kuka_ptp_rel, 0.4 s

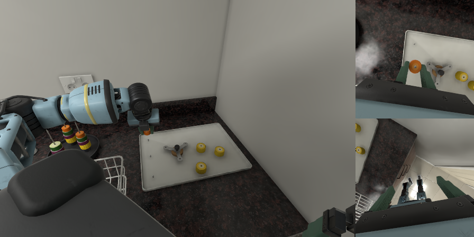R joints 170 21 -130 137 133 -50 78, 258 -111 286, 19 0 -98, 0 -100 0, 110. L joints 81 75 -76 112 65 -86 -100, 432 457 135, 27 24 -93, 68 -73 1, 29. Torso joints 522. Base. Head 35 34. Camera 77 51 554, 68 47 -56, 57 -82 0

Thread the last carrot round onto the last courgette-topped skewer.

L: PTP_REL {A1 -0.87, A2 15.81, A3 2.04, A4 6.02, A5 4.73, A6 3.47, A7 -7.65}
L: GRIP(0.3)
